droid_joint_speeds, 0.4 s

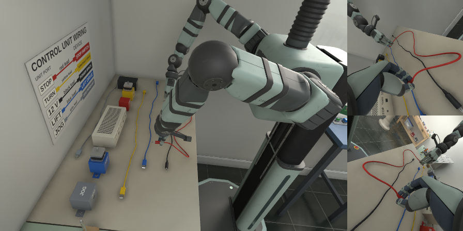R joints 121 30 -3 108 -23 -20 -111, 418 -225 71, 9 -2 -100, 2 100 -1, 5, tips 13 29 104, 20 46 105, 6 48 105, -9 36 47. L joints 115 16 20 111 -12 -3 -96, 429 63 72, 12 2 -99, -3 100 1, 5, tips 13 -28 105, 19 -45 105, 5 -46 106, -8 -36 47. Torso joints 778. Base. Camera 419 647 660, -3 -79 -61, -99 -5 11

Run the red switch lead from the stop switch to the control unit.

[0.02, 0.00, -0.01, 0.03, 0.00, 0.02, -0.02, 1.00, 0.000, 0.000, 0.000, 0.000, 0.000, 0.000, 0.000, 0.000, 0.000, 0.000, 0.000, 0.000, 0.01, 0.01, 0.00, 0.03, 0.00, 0.02, -0.01, 1.00, 0.000, 0.000, 0.000, 0.000, 0.000, 0.000, 0.000, 0.000, 0.000, 0.000, 0.000, 0.000, 0.000, 0.172, 0.002, -0.003]
